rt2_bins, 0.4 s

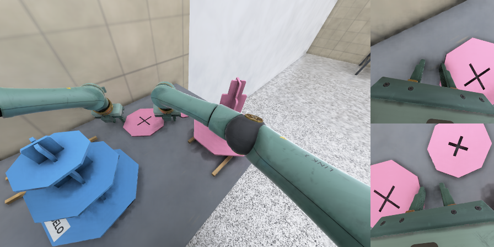R 648 76 15, 39 2 -92, 5 -100 0, 36. L 638 324 15, 39 2 -92, 6 -100 0, 37. Base. Head 0 46. Camera 175 0 465, 70 0 -72, 0 -100 0

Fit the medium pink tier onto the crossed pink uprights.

0 128 133 135 129 128 129 171 128 124 136 128 126 129 171 128 128 128 128 128
